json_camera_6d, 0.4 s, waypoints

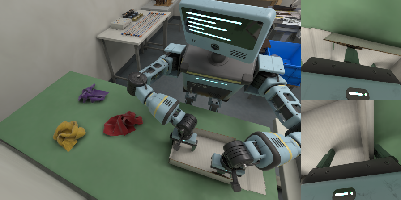R 170 246 765, 6 68 73, -93 -22 28, 106. L 312 325 638, 7 68 73, -94 -21 28, 0. Base. Camera 751, -5 -68 -73
{"right": {"position": [0.170, 0.246, 0.765], "rotation": [-0.353, 0.700, -0.620, -0.934, -0.223, 0.280], "gripper": 0.106}, "left": {"position": [0.312, 0.325, 0.638], "rotation": [-0.346, 0.706, -0.617, -0.936, -0.212, 0.282], "gripper": 0.000}, "base": [0.000, 0.000, 0.000]}

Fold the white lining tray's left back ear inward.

{"right": {"position": [0.170, 0.253, 0.775], "rotation": [-0.353, 0.706, -0.614, -0.935, -0.252, 0.249], "gripper": 0.106}, "left": {"position": [0.345, 0.292, 0.622], "rotation": [-0.347, 0.704, -0.619, -0.936, -0.215, 0.280], "gripper": 0.000}, "base": [0.000, 0.000, 0.000]}
